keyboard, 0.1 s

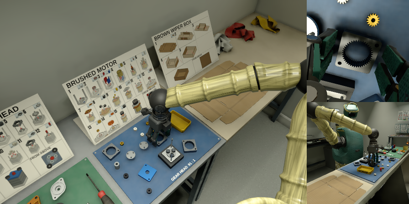R 33 862 584, -1 100 1, 72 0 69, 69. Camera 890, 1 74 67, 100 -1 0

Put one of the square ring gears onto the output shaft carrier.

> f2 s1
